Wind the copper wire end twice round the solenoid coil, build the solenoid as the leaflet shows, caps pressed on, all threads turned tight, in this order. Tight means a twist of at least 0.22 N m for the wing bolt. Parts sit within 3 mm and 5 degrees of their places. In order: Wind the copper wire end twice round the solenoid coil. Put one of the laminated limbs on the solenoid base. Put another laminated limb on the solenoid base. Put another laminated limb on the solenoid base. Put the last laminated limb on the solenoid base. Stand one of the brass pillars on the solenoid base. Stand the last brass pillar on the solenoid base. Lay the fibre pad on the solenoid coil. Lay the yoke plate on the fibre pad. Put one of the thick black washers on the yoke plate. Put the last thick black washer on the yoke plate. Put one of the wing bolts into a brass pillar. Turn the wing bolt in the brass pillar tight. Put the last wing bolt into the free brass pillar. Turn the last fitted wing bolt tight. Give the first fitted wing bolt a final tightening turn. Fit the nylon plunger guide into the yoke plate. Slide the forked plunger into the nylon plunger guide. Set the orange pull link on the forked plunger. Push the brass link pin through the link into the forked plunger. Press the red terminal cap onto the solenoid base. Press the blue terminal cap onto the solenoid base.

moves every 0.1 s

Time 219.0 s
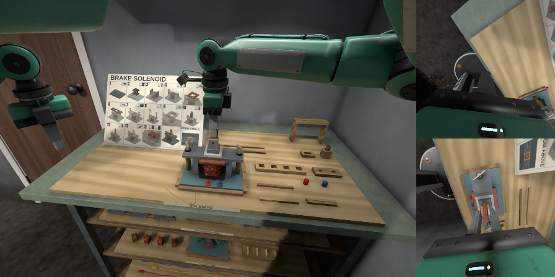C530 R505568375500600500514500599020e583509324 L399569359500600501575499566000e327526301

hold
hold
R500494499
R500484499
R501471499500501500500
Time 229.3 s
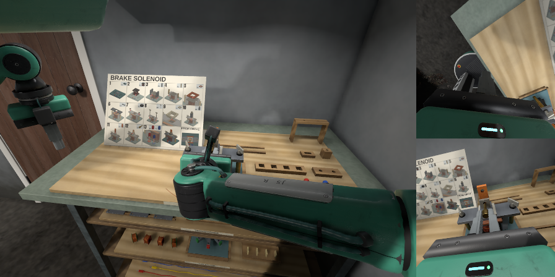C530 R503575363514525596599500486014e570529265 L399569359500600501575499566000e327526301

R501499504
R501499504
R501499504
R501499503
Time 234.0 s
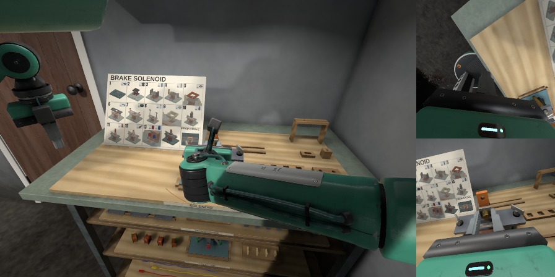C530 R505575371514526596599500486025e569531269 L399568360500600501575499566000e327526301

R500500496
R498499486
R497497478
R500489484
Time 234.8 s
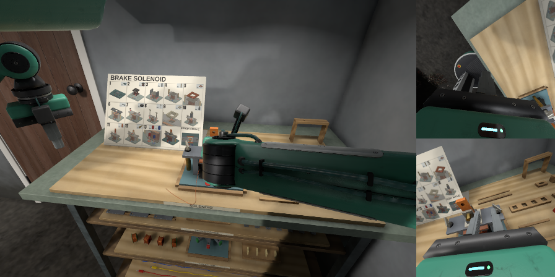C530 R519572366517545588597510476025e580521266 L399568360500600501575499566000e327526301

R561518498478512514500e538463511
R562519497478514514500e536461515
R562519496478516512503e532461519
R562519496478518510500e527464521
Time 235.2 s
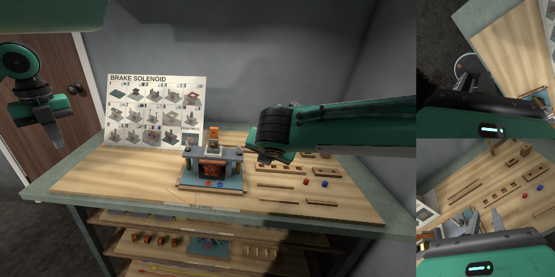C530 R548581365522575563586516451028e596504272 L399568359500600501575499566000e327526301

R562518496478519509500
R562517496478520508500
R559518496479519506500
R544524496484515504500
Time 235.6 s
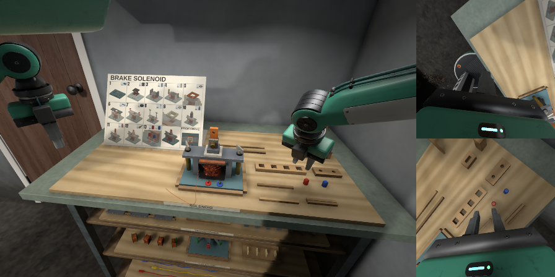C530 R574589365527592529567504426028e604492281 L399568360500600501575499566000e327526301

R528527496490511502500
R512523496495505500500
R502515498
R499506499500500500500
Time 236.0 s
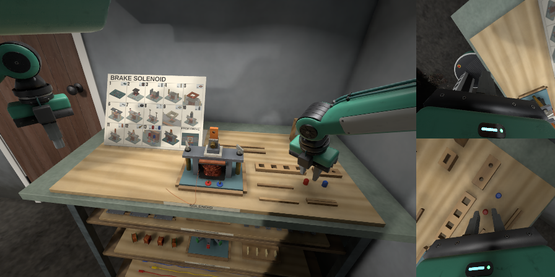C530 R580598364528594521561500421028e601497282 L399568359500600501575499566000e327526301

hold
R499499499
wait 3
R498499499
R497498499
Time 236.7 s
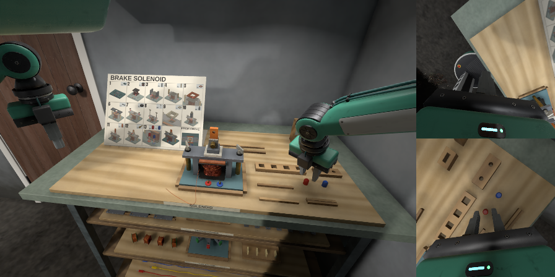C530 R579598364527594521561500421028e601498282 L399568360500600501575499566000e327526301

R498498499
hold
hold
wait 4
R500507500
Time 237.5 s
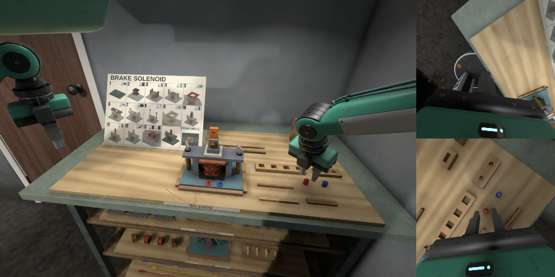C530 R579599364527594521561500421028e601498282 L399568360500600501575499566000e327526301

R501514501
R500515501
R499513499
R499507498
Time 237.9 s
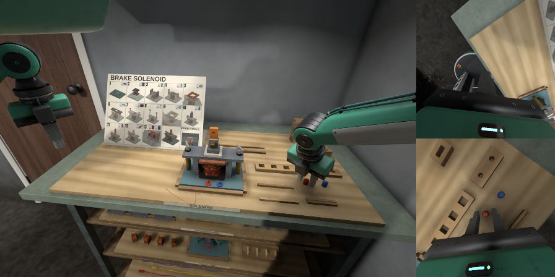C530 R579605364527594521561500421028e598503282 L399568360500600501575499566000e327526301

R499501499
hold
R499499499500501500472
Re500499503
hold
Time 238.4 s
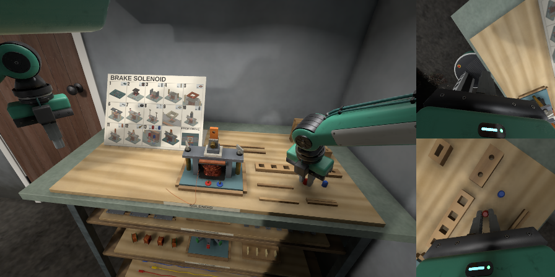C530 R579605364528594521560500420015e598503282 L399568359500600501575499566000e327526301

hold
R499494499
R498484499500499500500
R492473499500497500500
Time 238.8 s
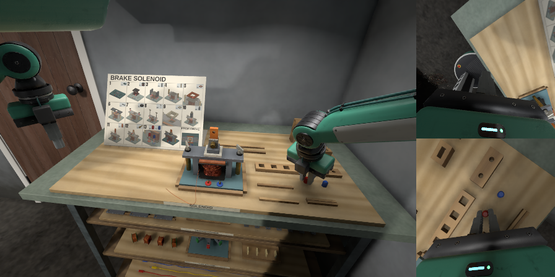C530 R579603364527594521561500421014e599501282 L399568360500600501575499566000e327526301

R480464498499494500500
R467465497499491500500
R456473497499488501500
R450479498499486501500
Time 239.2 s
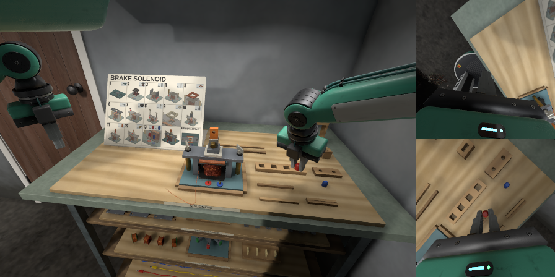C530 R566589364524594523571499430014e602496283 L399568359500600501575499566000e327526301

R448482498500485501500
R448483498500485501500e492515509
R448483497500485500500e490518511
R448482497500485500500e487521511
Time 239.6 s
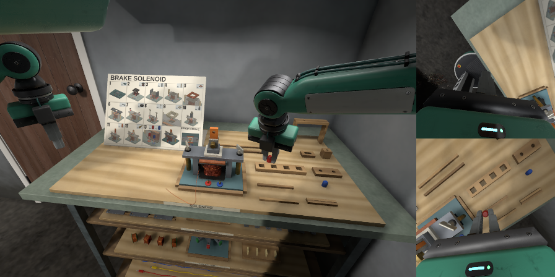C530 R546582363518594527584499445014e598502287 L399568359500600501575499566000e327526301

R448482497500485500500e484523511
R448482498500486500500e482525513
R448483498501486500500
R448487497501485500500
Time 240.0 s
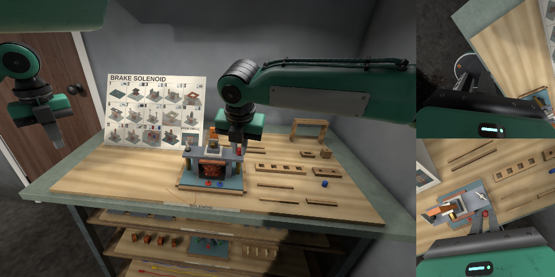C530 R520574362511594531595499468014e590513292 L399568360500600501575499566000e327526301

R449495497501485500500
R458511498502488500500
R474532499501493500500
R488544498500496500500e487511498
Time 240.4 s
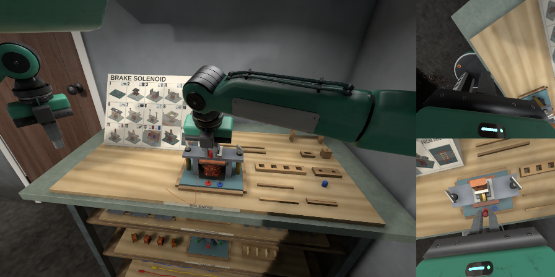C530 R502579361506594534599499485014e579524295 L399568360500600501575499566000e327526301

R496546498e492507496
R500538498501500501500e493506495
R501524498
R500511499
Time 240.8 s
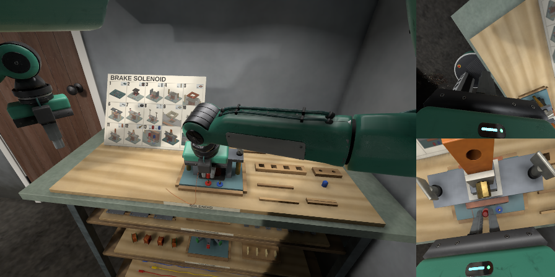C530 R501596361505594535599500487014e576527293 L399568359500600501575499566000e327526301

hold
R500500499
hold
hold
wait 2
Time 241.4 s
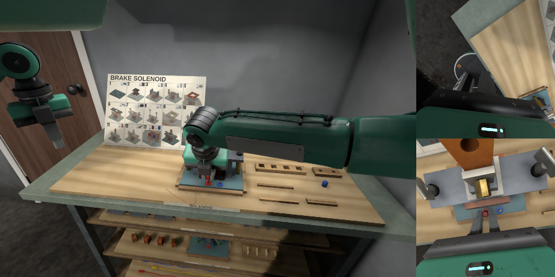C530 R501597361505594534599500487014e575527293 L399568360500600501575499566000e327526301

R501499500
hold
hold
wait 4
R499502498
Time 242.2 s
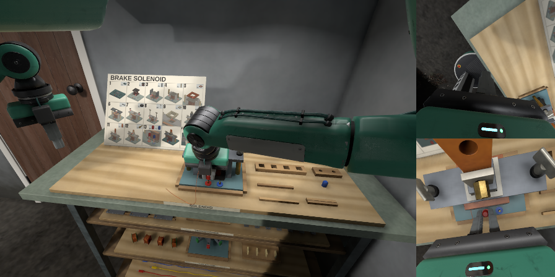C530 R501597361505594535599500487014e576527293 L399568360500600501575499566000e327526301

R499505497
R499506497
R500505498
hold
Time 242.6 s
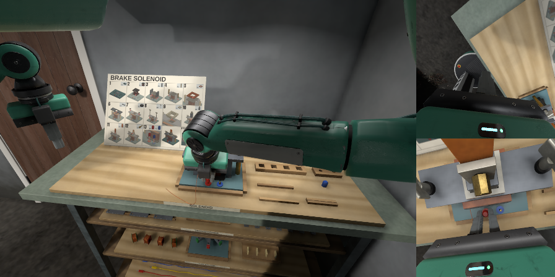C530 R501599360505594535599500487014e575528293 L399568359500600501575499566000e327526301

hold
R500500499
hold
R500500499
R500503499
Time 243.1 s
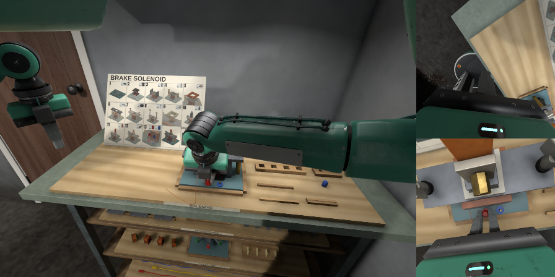C530 R501600360505594535599500487014e575528293 L399568360500600501575499566000e327526301

R500507499
R500510499
R500513499
hold
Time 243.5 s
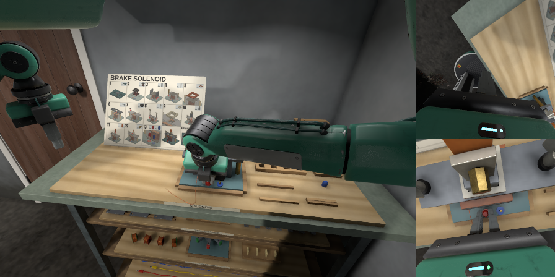C530 R501601360505593536599499486014e574528292 L399568359500600501575499566000e327526301

R500513498
hold
hold
R500506498
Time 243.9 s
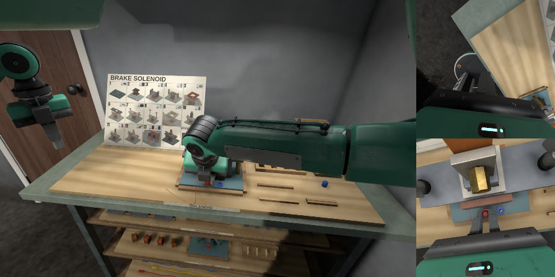C530 R501601360505593536599499486014e574528292 L399569359500600501575499566000e327526301

R500500498
R500497499
hold
R500496499
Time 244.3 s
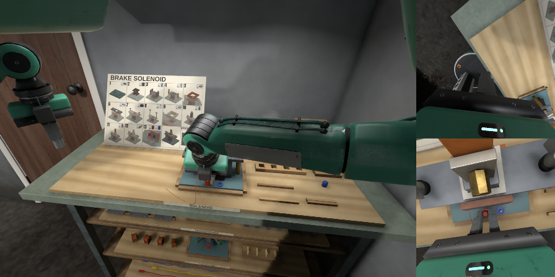C530 R501601360505594534599500487014e574528292 L399568360500600501575499566000e327526301

hold
hold
hold
R500499499 L500499499
hold
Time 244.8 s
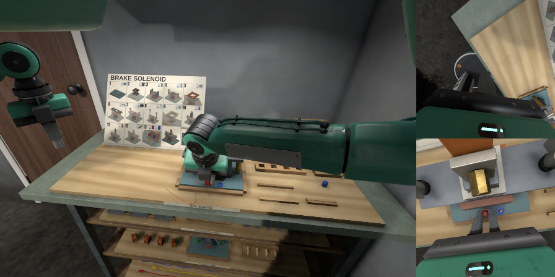C530 R501601360505594535599500487014e574528292 L399568360500600501575499566000e327526301

L500499499
hold
L500498499
hold
hold
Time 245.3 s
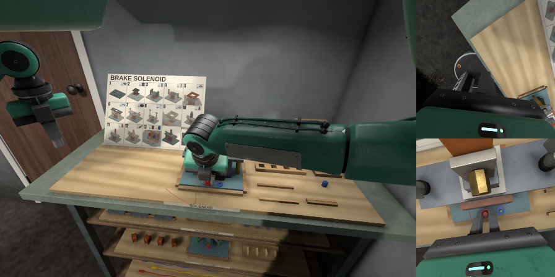C530 R501601360505594535599500487014e574528292 L399568359500600501575499566000e327526302

hold
R500499499500500500510
L500499499
hold
R500500499
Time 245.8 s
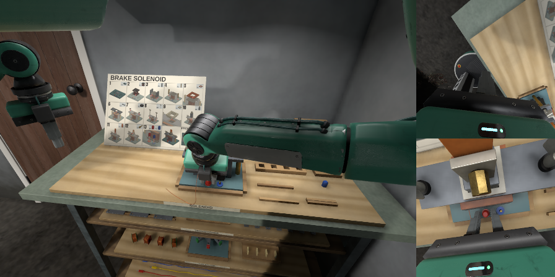C530 R501601360505594535599500487024e574528292 L399568359500600501575499566000e327526302

R500497499
R500487499
R500476498
R501463498
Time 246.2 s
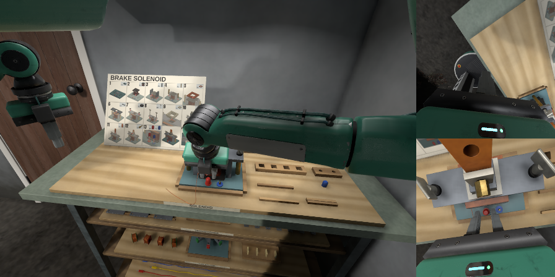C530 R501594360505594535599500487024e575527292 L399568360500600501575499566000e327526302

R506458499499501500500
R521467499499505500500
R537480499499509500500e526476497
R548492499499512500500
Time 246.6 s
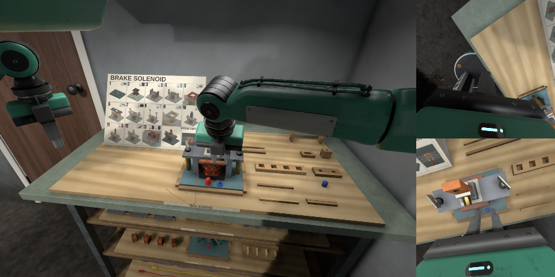C530 R512581360508594533597500477024e584520292 L399568359500600501575499566000e327526302

R552499500499513500500
R552502499499513500500
R552503499499513500503
R551503499499512500500
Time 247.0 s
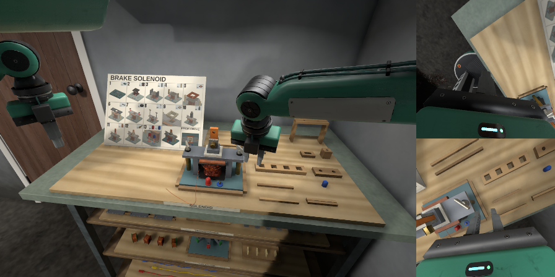C530 R536582361514595529591500458027e595507287 L399568359500600501575499566000e327526302

R551502499500512500500e520467495
R551502499500513499500
R552502499500513499500
R552502499500513500500
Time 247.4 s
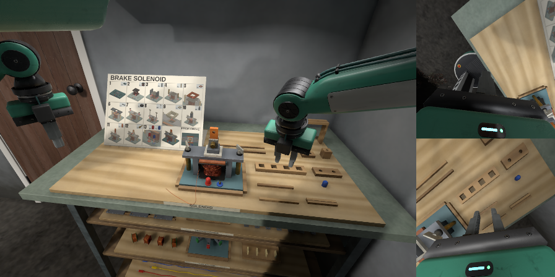C530 R559583361519595526581499441027e603493284 L399568360500600501575499566000e327526302

R551502499500513499500
R550502499501513499500
R550502499501513499500
R551504499501512499500
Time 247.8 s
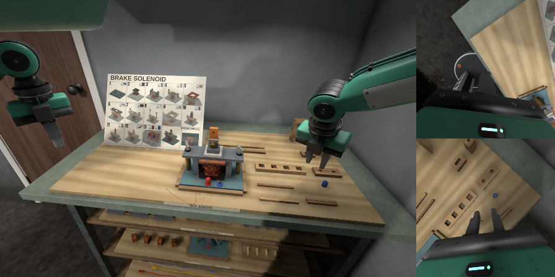C530 R582585361525594522568500427027e608481284 L399568359500600501575499566000e327526302

R545510499501511499500
R527523498500507499500e496513499
R511531499500503499500
R502525499
